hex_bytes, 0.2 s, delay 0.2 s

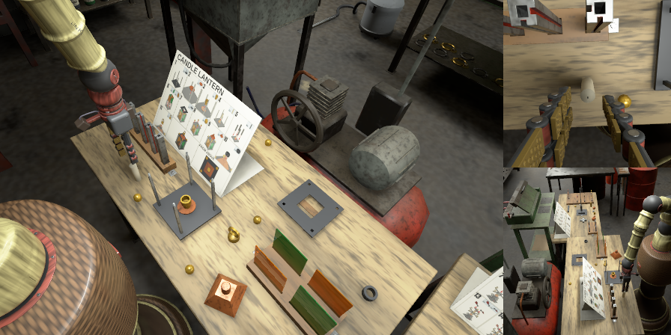R -325 732 604, 0 100 -1, 66 -1 -75, 37. Camera 863, 5 79 61, 100 -6 0

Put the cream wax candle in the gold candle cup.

7F97FD83C800800800B7D
